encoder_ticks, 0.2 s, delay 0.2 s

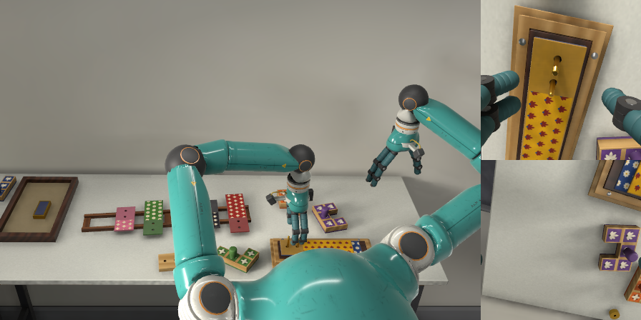R joints 152 112 -84 114 -62 114 129, 377 -392 213, 0 1 -100, 0 100 1, 126, tips 0 -75 146, 12 74 147, -12 74 147. L joints 149 31 -90 98 -63 78 83, 389 -102 85, -2 0 -100, 98 -20 -1, 67, tips 0 43 146, 12 -41 147, -12 -41 147. Torso joints 293. Base. Camera -578 433 1063, 77 -30 -57, -35 -94 2
3781,3321,1088,3342,1337,3351,3518,126,0,-75,146,12,74,147,-12,74,147,3746,2395,1027,3162,1330,2936,2994,67,0,43,146,12,-41,147,-12,-41,147,293,0,0,2048

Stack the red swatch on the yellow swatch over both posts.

3782,3320,1089,3342,1338,3352,3518,126,0,-75,146,12,74,147,-12,74,147,3782,2465,943,3136,1373,2915,3295,69,0,44,146,12,-43,147,-12,-43,147,292,0,0,2048
